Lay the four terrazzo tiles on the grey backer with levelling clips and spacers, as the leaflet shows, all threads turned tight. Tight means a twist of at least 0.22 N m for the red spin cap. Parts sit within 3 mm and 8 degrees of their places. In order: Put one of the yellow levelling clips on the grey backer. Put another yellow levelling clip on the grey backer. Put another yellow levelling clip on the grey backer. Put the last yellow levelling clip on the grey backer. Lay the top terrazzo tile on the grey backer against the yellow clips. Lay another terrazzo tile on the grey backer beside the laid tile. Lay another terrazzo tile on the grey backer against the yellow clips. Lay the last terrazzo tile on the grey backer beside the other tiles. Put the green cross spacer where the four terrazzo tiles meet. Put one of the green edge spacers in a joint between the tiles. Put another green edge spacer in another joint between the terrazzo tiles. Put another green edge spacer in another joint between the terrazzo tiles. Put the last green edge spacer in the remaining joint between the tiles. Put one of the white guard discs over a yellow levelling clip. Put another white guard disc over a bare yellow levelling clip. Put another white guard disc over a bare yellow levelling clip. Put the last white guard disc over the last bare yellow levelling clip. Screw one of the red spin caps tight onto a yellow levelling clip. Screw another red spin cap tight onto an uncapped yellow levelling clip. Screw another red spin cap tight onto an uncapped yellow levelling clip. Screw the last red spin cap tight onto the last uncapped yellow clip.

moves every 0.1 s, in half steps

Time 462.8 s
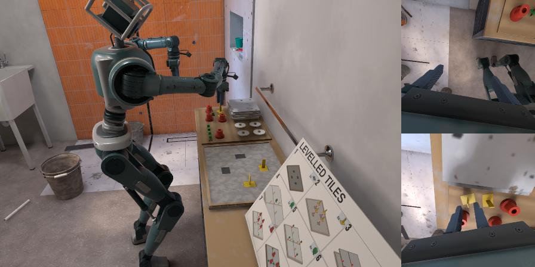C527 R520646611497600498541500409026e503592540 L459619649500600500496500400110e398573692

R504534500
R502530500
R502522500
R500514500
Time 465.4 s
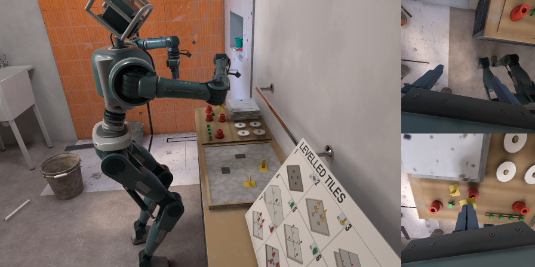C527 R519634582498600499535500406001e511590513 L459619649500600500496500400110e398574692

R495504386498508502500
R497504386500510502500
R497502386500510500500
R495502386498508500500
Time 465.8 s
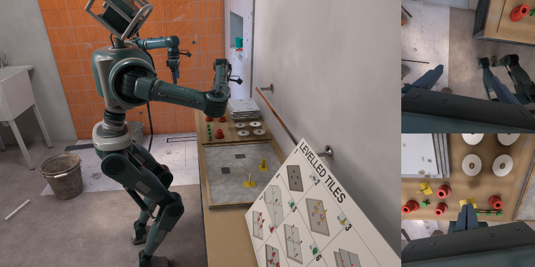C527 R518634562497600499529500404001e509593489 L459619649500600500496500400110e398573692

R495502386498508500500e467494394
R497504388498508500500e459488392
R497502388500508500500e452484397
R497502388500508500500
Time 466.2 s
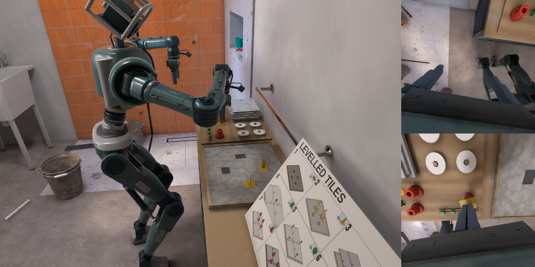C527 R517634535498600499523500403001e500591467 L459619649500600500496500400110e398573692

R497502386498510500500
R497502388498508502500
R497500388498508500500
R497502388498508500500
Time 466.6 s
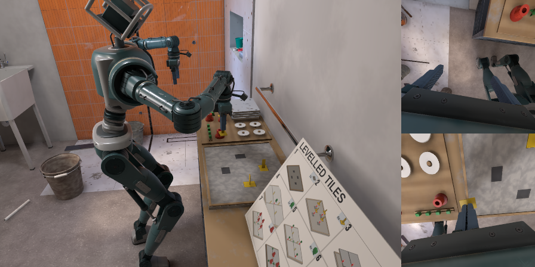C527 R516635511497600499517499401001e486586448 L459619649500600500496500400110e398573692

R497502386498508500500
R497502388500508500500
R497500388500510500500
R497500390498510498500
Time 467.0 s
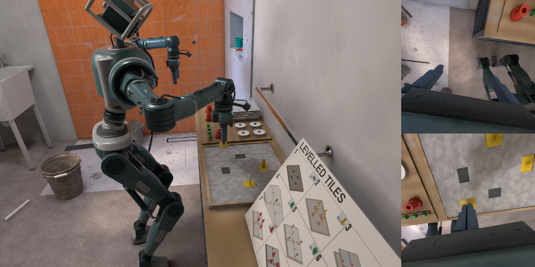C527 R515635488497600499511499401001e468578435 L459619649500600500496500400110e398573692

R497502394498508498500
R496506410500506500500
R498510434500506500500
R499522458
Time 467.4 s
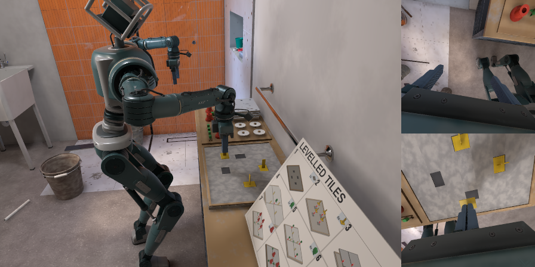C527 R514636471497600499506499400001e455571430 L459619649500600500496500400110e398573692

R501540476
R501548490
R502544498
R500530500
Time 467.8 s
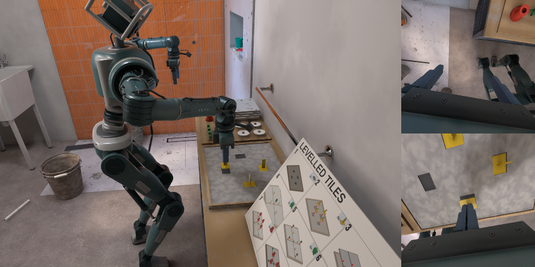C527 R514645469497600499506499400001e455571430 L459619649500600500496500400110e398573692

R500518500
R500508502
hold
hold
R500500500
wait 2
R500502500
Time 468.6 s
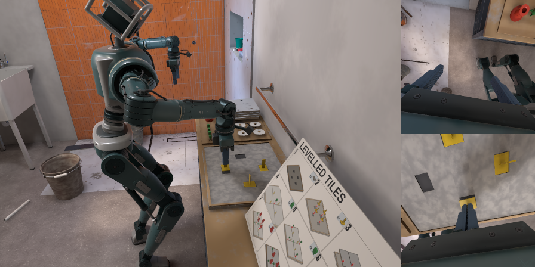C527 R514647469497600499506499400001e455571430 L459619649500600500496500400110e398573692

R502504500
R504508498
R502510498
R500510500
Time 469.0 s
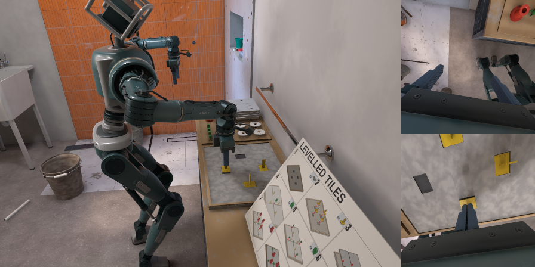C527 R515648469497600499506499400001e456571431 L459619649500600500496500400110e398573692

R500510500
R500512500
R500512500
R500508500
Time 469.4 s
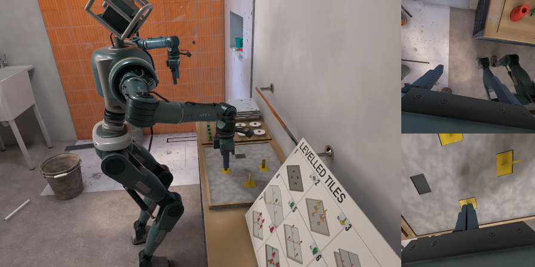C527 R515650469497600499506499400001e456572431 L459619649500600500496500400110e398573692

R500500500
hold
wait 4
R500500500500500500513
hold
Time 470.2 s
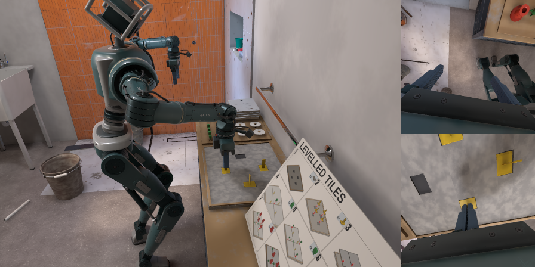C527 R515650469497600499506499400003e456572431 L459619649500600500496500400110e398573692

hold
hold
R500498500
R500484500
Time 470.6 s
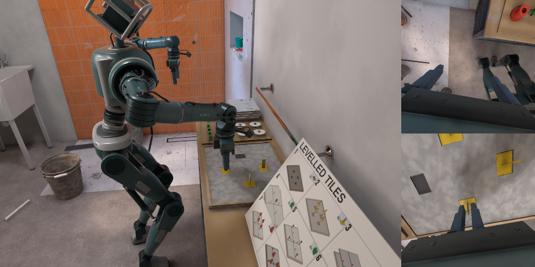C527 R515650469497600499506499400014e456572431 L459619649500600500496500400110e398573692

R500466500500500500512
R498448508500498500500
R499440522500494500500
R501454546500482500500
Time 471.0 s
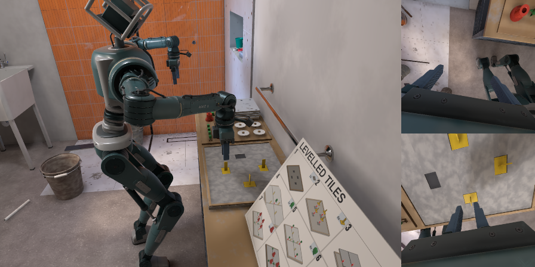C527 R515639472497600498509499400026e455571430 L459619649500600500496500400110e398573692

R502474568500470500500
R501492584500464500500
R502498592500462500500
R502502596500462502500
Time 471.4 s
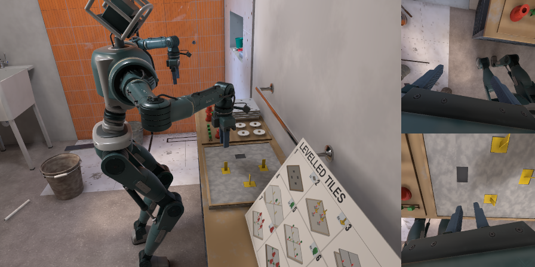C527 R515637489498600498535499406026e465577434 L459619649500600500496500400110e398573692

R504500594502462502500
R502500594502462500500
R502500594502462500500
R502502596500462500500e572532558
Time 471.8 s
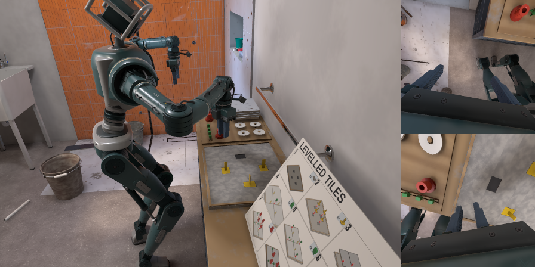C527 R516638509497600499559501419026e480586443 L459619649500600500496500400110e398573692

R504502594500462500500
R504500594500462500500
R502500594502462500500
R502500594502462500500
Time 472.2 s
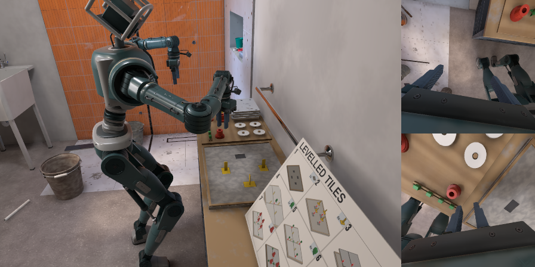C527 R517638529497600498579501439026e494592457 L459619649500600500496500400110e398573692

R502500594502462500500
R504500596500462500500
R504502594500462500500
R502500594502462500500
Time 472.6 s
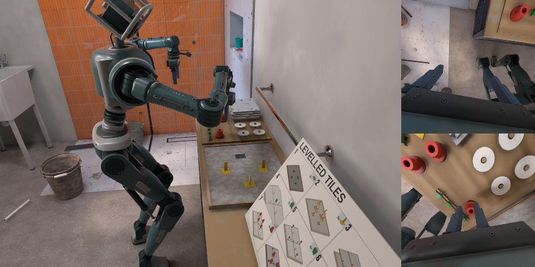C527 R518638549497600498593502463026e504595475 L459619649500600500496500400110e398573692

R502500592502462500500
R504500594502462500500
R504500594502462500500
R502500594502460500500
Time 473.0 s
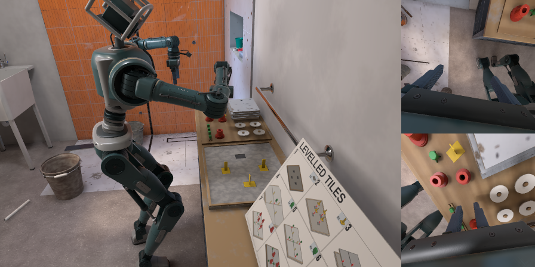C527 R518638568497600498599503490026e509596494 L459619649500600500496500400110e398573692

R502500592502462500500
R502500594502462500500
R504500594502462498500
R503500586502466498500
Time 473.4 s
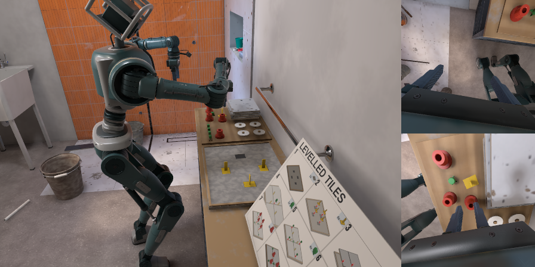C527 R519638588497600498598503518026e510594514 L459619649500600500496500400110e398573692

R503502574500470498500e492478571
R501508550500478500500e493484549
R502512530502488500500e494498526
R501514512
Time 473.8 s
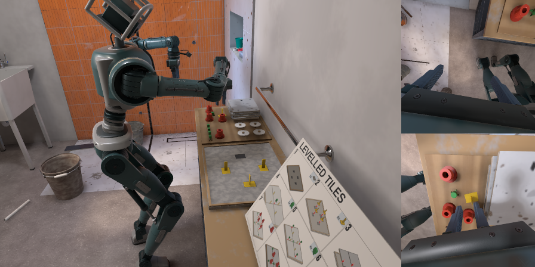C527 R520640597497600498595504531026e508591525 L459619649500600500496500400110e398573692

R500512504
hold
R500502500
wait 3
R508510498500498500500
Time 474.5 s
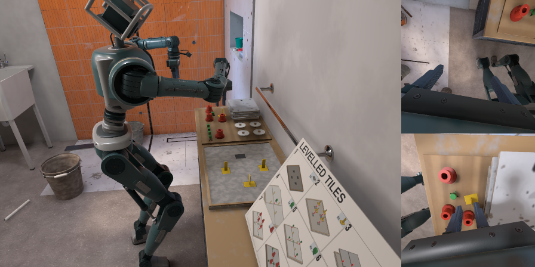C527 R520641598497600498595503531026e508592525 L459619649500600500496500400110e398573692

R516520497500496500500
R516534497
R510542499
R504536500
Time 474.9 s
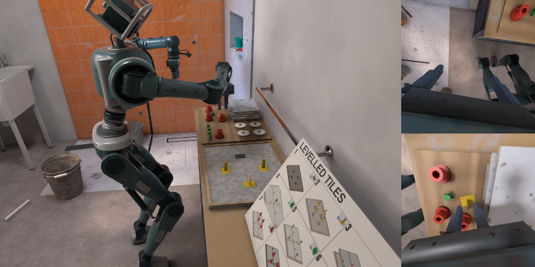C527 R522648597497600498594504533026e507595525 L459619649500600500496500400110e398573692

R500524500
R500514502
R500508500
R500502500
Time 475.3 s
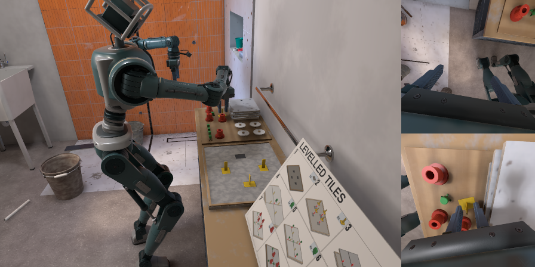C527 R522651597497600498594504533026e507597525 L459619649500600500496500400110e398573692

R500502500500500500474
hold
hold
hold
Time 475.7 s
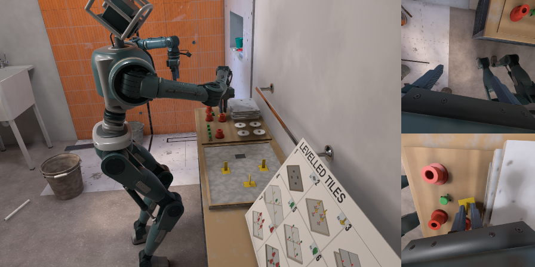C527 R522652597497600498594504533007e507597525 L459619649500600500496500400110e398573692

hold
hold
R500496500
R500482500
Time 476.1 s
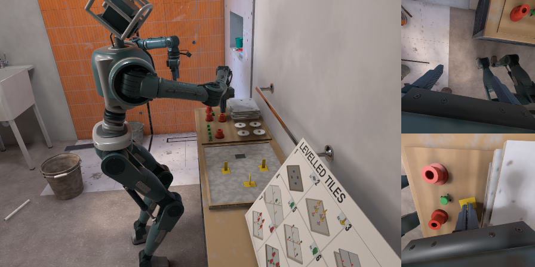C527 R522651597497600498594504533001e507597525 L459619649500600500496500400110e398573692

R500462500
R500436498
R500422492
R500432470
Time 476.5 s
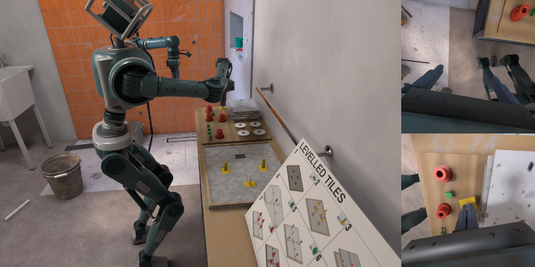C527 R522640597497600498594503533001e508592525 L459619649500600500496500400110e398573692

R505454446500504500500
R507478417500506500500
R510494399498508500500e510502403
R511502389498508500500e503504392
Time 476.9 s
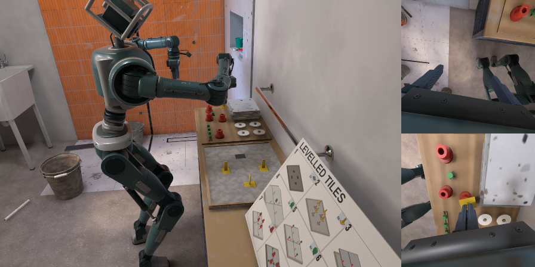C527 R524633581497600498596503529001e511590510 L459619649500600500496500400110e398573692

R511502389500508500500e495504392
R511502389500508500500e487506393
R509502389498510500500e482500399
R509502389498510502500e476496401
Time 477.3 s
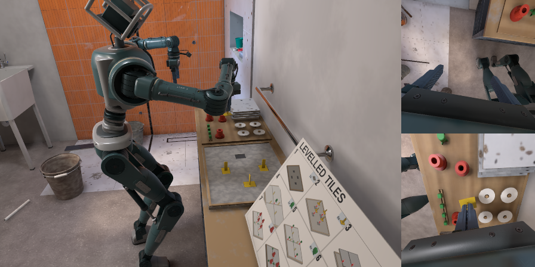C527 R526634558498600498597503523001e509591487 L459619649500600500496500400110e398573692

R511500389500508500500
R511502389500508500500
R511502389498508500500
R511502389498508500500
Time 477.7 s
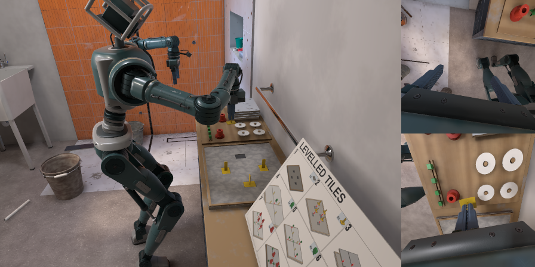C527 R528634534497600499599503517001e501590467 L459619649500600500496500400110e398573692

R511502387498508500500
R511502389500508500500
R511502391500508500500
R511500393498510500500
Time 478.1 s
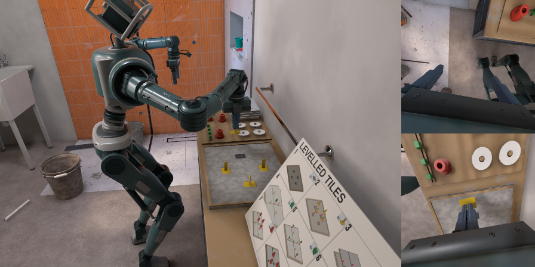C527 R530634511497600499599503511001e489587451 L459619649500600500496500400110e398573692

R510502401498508500500
R507508421498506500500
R505516448
R504536472500502500500
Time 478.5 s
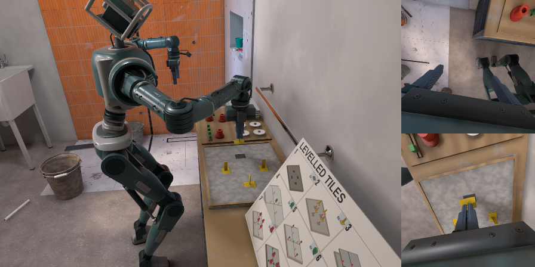C527 R531635495497600498600503507001e480584442 L459619649500600500496500400110e398573692

R503550486500502500500
R502550494
R500538498
R500524502
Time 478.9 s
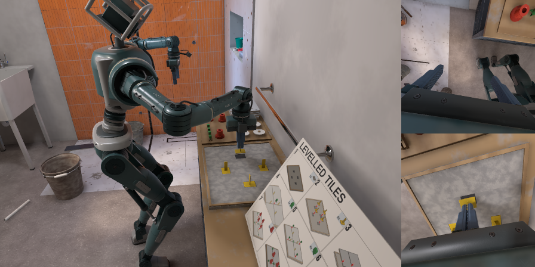C527 R531645492497600498600504506001e479585442 L459619649500600500496500400110e398573692

R500514502
hold
hold
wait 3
R502502498
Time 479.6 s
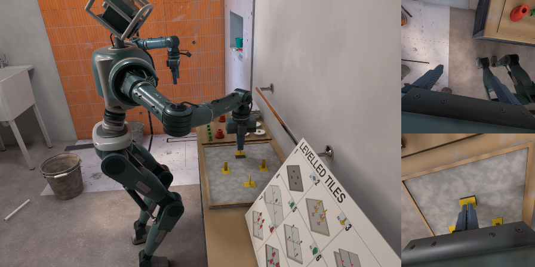C527 R531647493497600498600503506001e479586442 L459619649500600500496500400110e398573692

R504506498
R504508498e502492500
R502510498e502492500
R500510500
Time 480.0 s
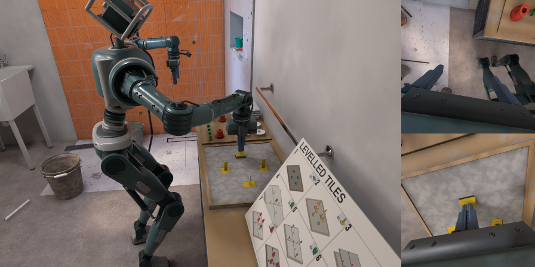C527 R532648492497600498600503506001e479585442 L459619649500600500496500400110e398574692

R500512500
R500512500
R500512500
R500500500
